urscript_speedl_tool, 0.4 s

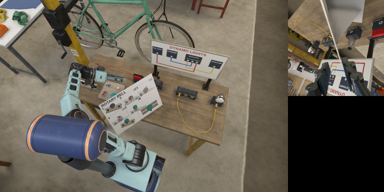R -177 879 597, 79 58 17, -52 50 70, 28. Base. Camera 2066, -4 88 47, 100 4 0

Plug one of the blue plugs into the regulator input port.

speedl(in_tool([0.072, 0.012, 0.041, 0.01, -0.01, 0.00]), a=5)
rq_move(202)
set_base([0.000, 0.000, 0.000])
